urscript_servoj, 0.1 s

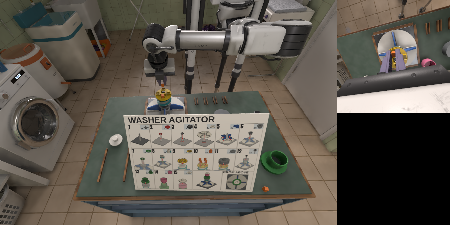R joints -12 107 84 112 57 86 79, 486 -324 197, -26 0 -96, 0 100 0, 11. Torso joints 680. Base. Camera 996 -269 627, -62 -5 -78, 0 100 -7
servoj([-0.2031, 1.8653, 1.4665, 1.9630, 0.9976, 1.5009, 1.3844])
rq_move(230)
set_torso([0.680])
set_base([0.000, 0.000, 0.0000])

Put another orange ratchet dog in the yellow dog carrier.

servoj([-0.2042, 1.8649, 1.4682, 1.9655, 0.9996, 1.4975, 1.3798])
rq_move(255)
set_base([0.000, 0.000, -0.0001])
